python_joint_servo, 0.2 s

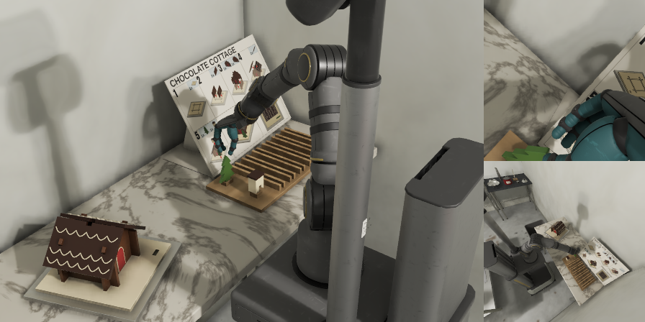R joints 53 27 22 103 34 27 -62, 499 -200 119, 0 10 -99, 100 1 0, 17, tips 13 25 104, 18 54 105, 3 54 105. Torso joints 581. Base. Camera -401 836 946, 54 -66 -53, -79 -62 -3
arm.servo_j([0.933, 0.476, 0.385, 1.803, 0.600, 0.480, -1.079])
arm.gripper.move(0.017)
arm.move_thumb(0.013, 0.025, 0.104)
arm.move_index(0.018, 0.054, 0.105)
arm.move_middle(0.003, 0.054, 0.105)
torso.move(0.581)
base.move(0.000, 0.000, 0.000)

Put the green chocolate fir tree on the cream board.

arm.servo_j([0.948, 0.522, 0.408, 1.820, 0.621, 0.425, -1.126])
arm.gripper.move(0.018)
arm.move_thumb(0.013, 0.024, 0.104)
arm.move_middle(0.003, 0.055, 0.105)
